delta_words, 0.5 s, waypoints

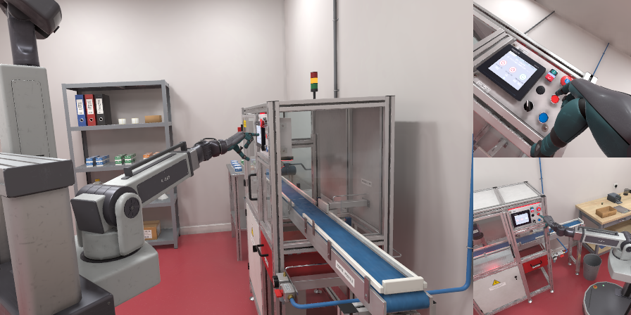R 64 139 1405, 81 50 31, 46 -87 18, 67, tips 15 -10 122, 16 108 117, 6 36 87, -9 31 78, -19 32 70. Camera 1397, -1 13 99, 100 5 0

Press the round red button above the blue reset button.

R left 75 down 12 away 17 tipaway 0 close 2t500501500i499496502m500500500r500500499l501500500
